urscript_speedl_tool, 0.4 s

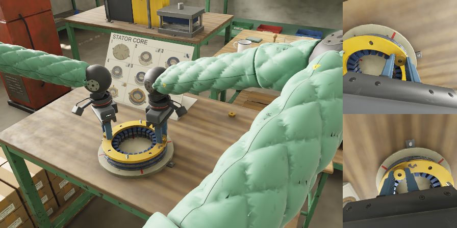R -51 602 765, 0 100 0, -41 0 -91, 25. L -238 601 790, 0 100 0, -51 0 86, 25. Base. Camera 677, -2 56 83, 100 3 0

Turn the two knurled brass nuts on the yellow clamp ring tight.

speedl(in_tool([0.005, -0.001, -0.003, 0.01, -0.01, -1.68]), a=5) # right
rq_move(166) # right
speedl(in_tool([0.001, -0.001, -0.002, 0.00, 0.01, -1.70]), a=5) # left
rq_move(166) # left
set_base([0.000, 0.000, 0.000])
